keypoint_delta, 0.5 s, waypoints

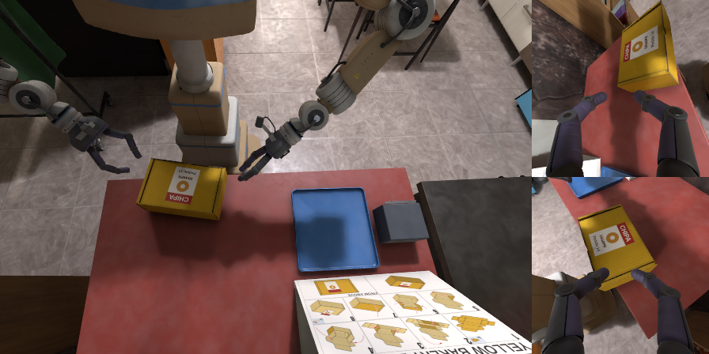R -343 636 295, 62 71 -31, -51 7 -86, 32, tips 0 -25 146, 0 24 147. L -31 626 266, -74 50 -46, -1 67 74, 39, tips 0 28 146, 0 -28 147. Base. Camera 800, 4 93 37, 100 -5 0

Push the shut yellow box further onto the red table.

R596525598455508422423515472t500500500i500499500 L500500500501503503501497496t500500500i500500500 B500500500
